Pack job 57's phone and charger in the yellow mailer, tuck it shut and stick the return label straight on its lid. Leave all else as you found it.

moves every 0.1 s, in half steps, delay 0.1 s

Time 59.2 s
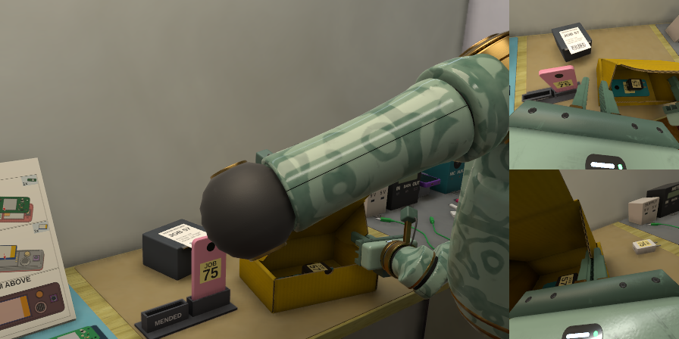C517 R558618524461511591592504539002e640596511 L504598487479563575598508520020e501543377

L480472514476530503500
L492472525476530503500
L501472533476530503500
L506472536476532503500
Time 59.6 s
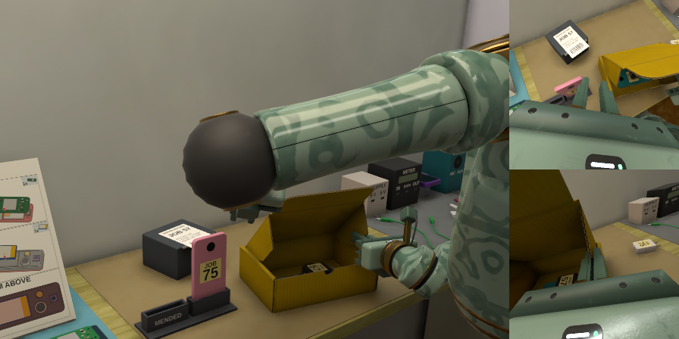C517 R558618524461511591592504539002e640596511 L500592490493575566599513496020e497534385

L506472539476532503500e480468570
L506472539476530503500e483466572
L507472538476530503500
L510474535476530503500
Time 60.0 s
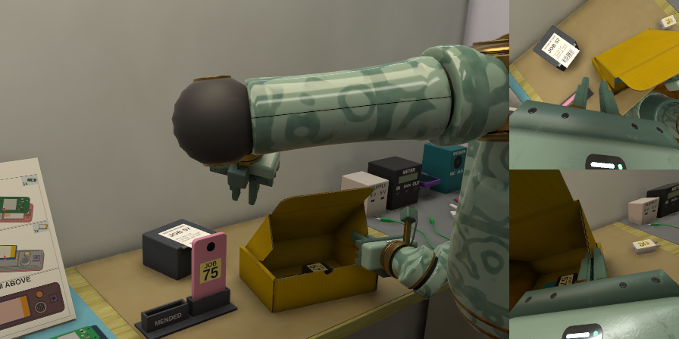C517 R558618524461511591592504539002e640596511 L501586498504585552595513471020e493528400

L513474534478530505500
L515478534478530505500
L522484532475530505500
L532492527475530505500
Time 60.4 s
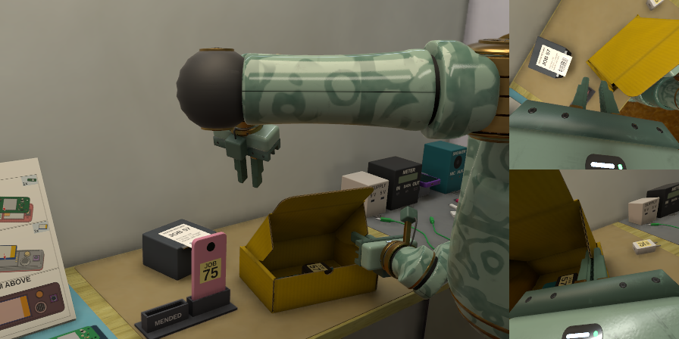C517 R558618524461511591592504539002e640596511 L505581506511593535585510448020e493523417

L543500524478530505500
L550506522478528505500
L554510520478528505540
L557514520478530505540
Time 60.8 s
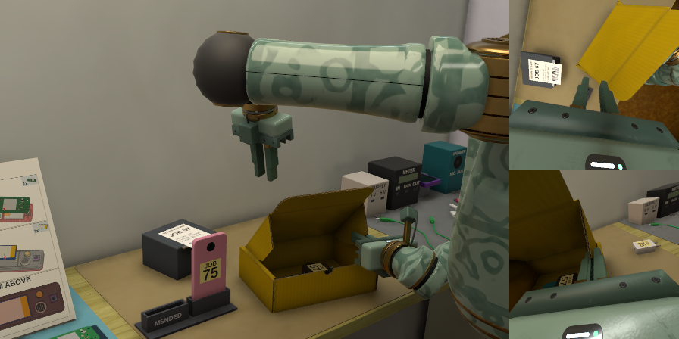C517 R558618524461511591592504539002e640596511 L514581511513598515571502430021e498520433

L558514521478530505540
L557514522478530505519
L557514522478530505500
L558514521478530505500
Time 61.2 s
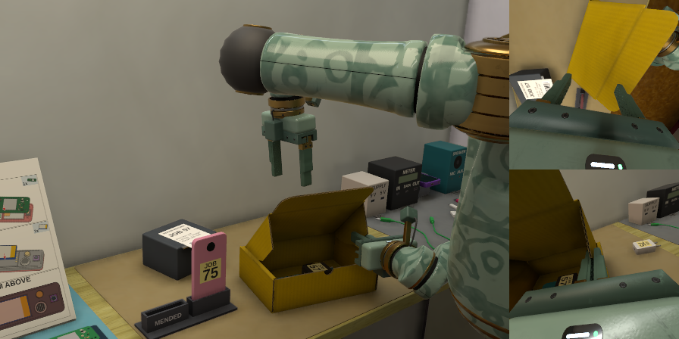C517 R558618524461511591592504539002e640596511 L527585515511599496553490416079e506520450

L545510515482522503500
L520504507490510502500
L504500501
hold
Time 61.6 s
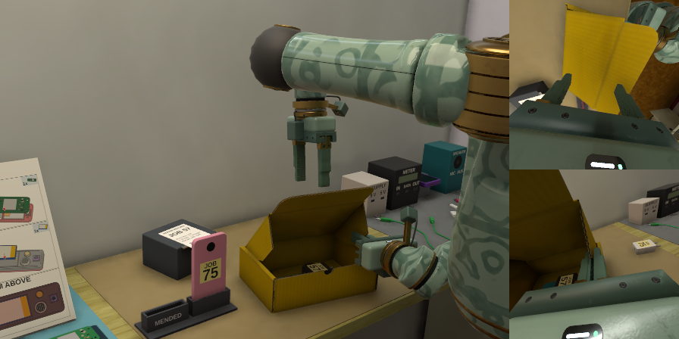C517 R558618524461511591592504539002e640596511 L534587518507598483542482411079e513520458

hold
L506512490
L515524479
L516532475500502500500
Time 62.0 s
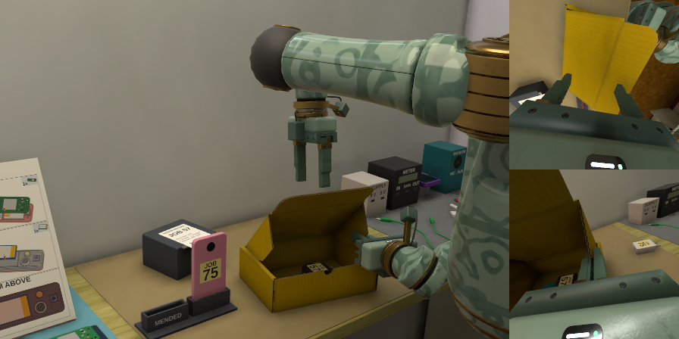C517 R558618524461511591592504539002e640596511 L535588517507598484542482411079e512521457

L514532475
L508538481498500499500
R498498499500500500500 L505544485
L501546496
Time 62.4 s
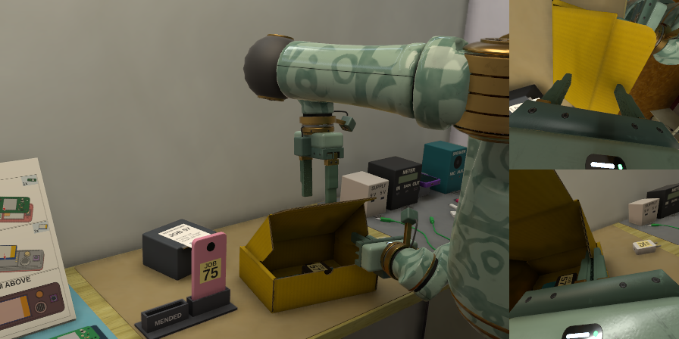C517 R558618524461510591592504539002e640596511 L538595512508598483542481411080e510526455

L496546505500500500500
L491544513494500498500
L489542519487500494500
R500498500 L486536522480500493500
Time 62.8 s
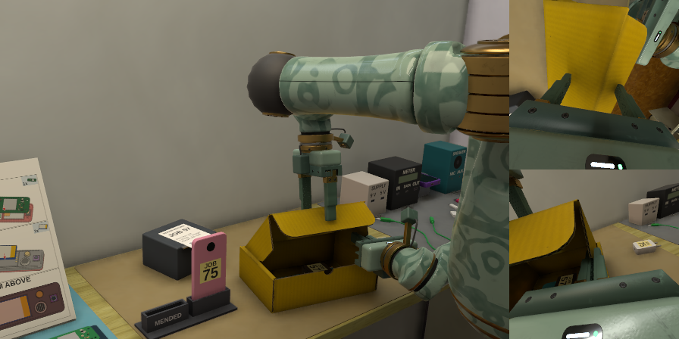C517 R558618524461510591592504539002e640596511 L537604513510597478541476412081e515533459

L487528521477500491500
L492516512485500493500
R500498500500500500514
L499506502
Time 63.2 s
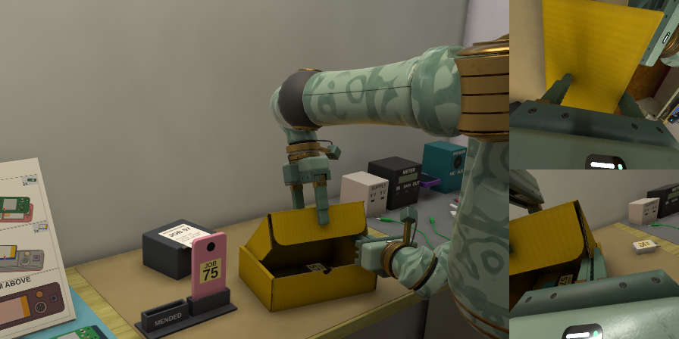C517 R558618524461511591592504539002e640596511 L536608517516592465539462416080e524537466

hold
hold
R501500496
R509498477
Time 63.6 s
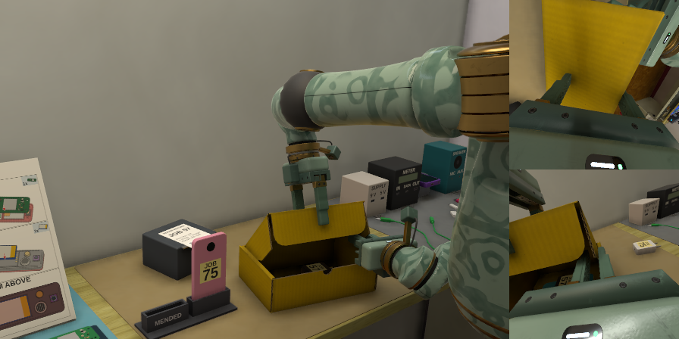C517 R558617524461511591592504539016e640596511 L536608517516593466539462416081e524537466

R519496456
R523494446
R527494450e513508472
R543494474
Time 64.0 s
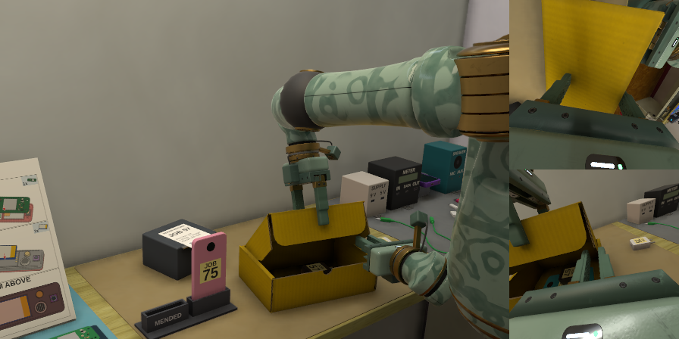C517 R562616515461511591592504539016e643598504 L536608517516592466539462416081e524537466

R561494502 L499506502503500503500
R577492521 L501514496512500508500
R577492526 L503524490524500512500e450490460
R548496520 L505528488530500515500
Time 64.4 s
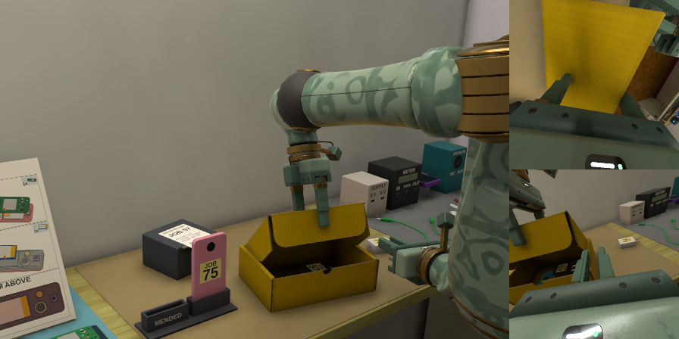C517 R576615515460511591592504539016e657598509 L536610516513595471540469414082e518536462

R516498509 L505530488530500515500
L503530490531500513500
R499500502 L503530490531500513500
L504528493528500513500
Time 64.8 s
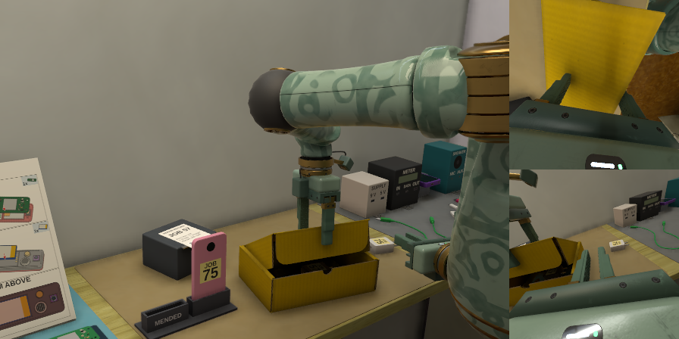C517 R580615517461511591592504539016e659598510 L537615513502600495542494410081e510536452

L502526494526500512500
L504520493513500506500
L504510493498500499505
L506506490488500495500
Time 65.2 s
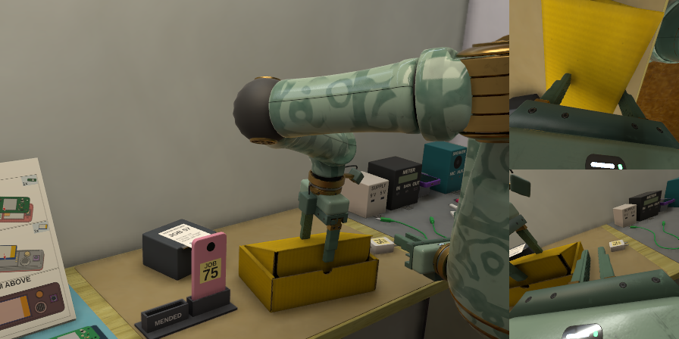C517 R580615517461511591592504539016e659598510 L538619512495599509542510410083e507538448

L506506487485500493509
R500500500 L507508485484500491500
L506508484481500492511
L505510485482500493500
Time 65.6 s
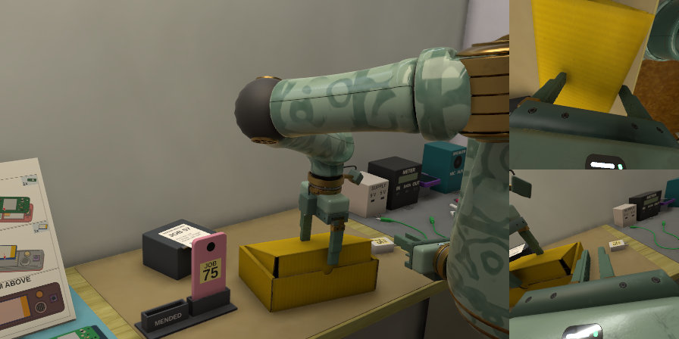C517 R580615517461511591592504539016e659598510 L539620510500600500542500409107e509538450

L501510493484500494500
L502510494485500493500
L502508494487500494500
L501508496488500495500
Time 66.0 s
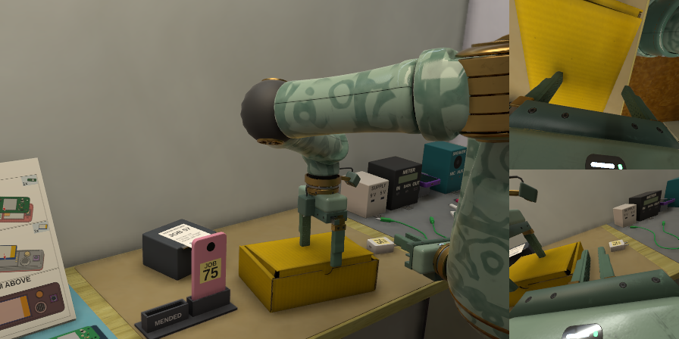C517 R580615517461511591592504539016e659598510 L539621509505600491542490410109e511539452

L501508496490500497500
hold
hold
hold
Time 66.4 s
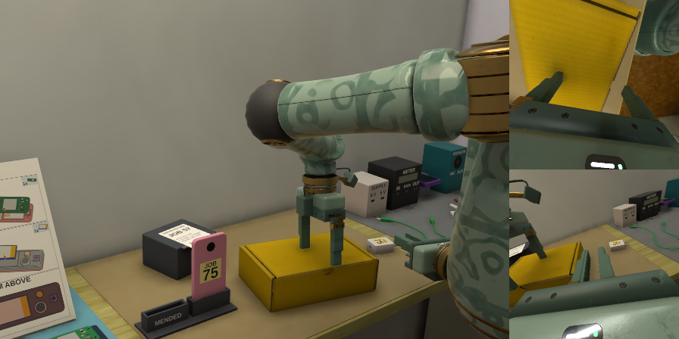C517 R580615517461511591592504539016e659598510 L539621509506599488542487410108e512540453

hold
R489498509497488492484 L493486496496498502500
R477498520491474482500e497478571 L479468497499494507500
R472498526490470481500e495470585 L452468507505488515500
R474500525490470481500 L430480511510486522460
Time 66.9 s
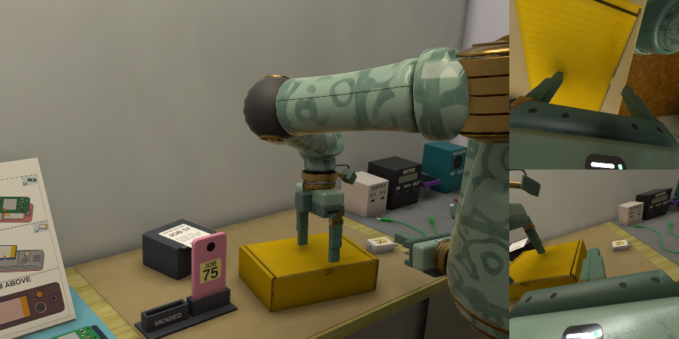C517 R577614520451518585587498550000e658594521 L536617509502599489545489411108e510535452

R473498522490470478500 L416486512512484526460
R475498520490470478500 L407486513514482530460
R477500520490470481500 L403488515514482530460e491480492
R479498522490470481500 L402490516515484529468e494484498
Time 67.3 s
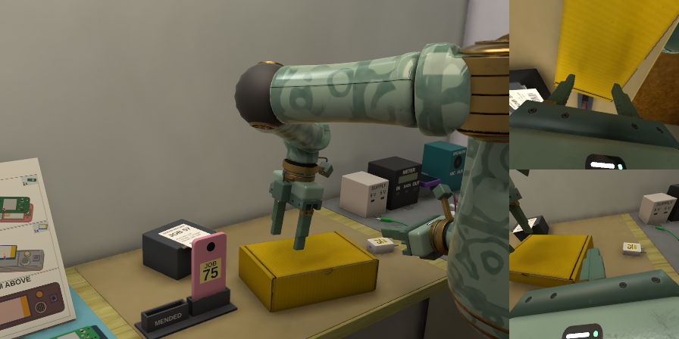C517 R571614524437532571572490568000e658586537 L518615512483599497556507418068e507531449

R479498519488468480500 L410494513515484529500e495492496
R480500517488468480500 L421496512514482530500
R481500516490470481500 L437498509514482530500
R484500515490470481500e493436557 L450498510515484529500
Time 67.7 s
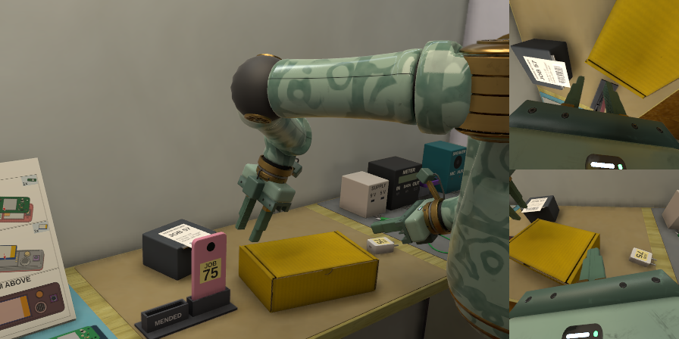C517 R567614528429545554555487582000e658577548 L501614515465594503562525426036e507530449

R484498515488470480500 L458498506515484529500
R484500515490470478500 L465500504514484530500
R484500513490470478500 L471500504514482530500
R485500514488470480500 L473500504515482529500
